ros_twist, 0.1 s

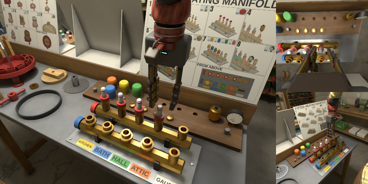R 463 -319 1013, 0 -1 -100, -25 -97 0, 40. Base. Camera 86 -332 1322, 78 17 -60, 21 -98 -2

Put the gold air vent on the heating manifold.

twist: {linear: {x: 0.104, y: -0.173, z: 0.048}, angular: {x: 0.01, y: 0.00, z: 0.66}}
gripper: {position: 0.043}
cmd_vel: {linear: {x: 0.000, y: 0.000}, angular: {z: 0.00}}
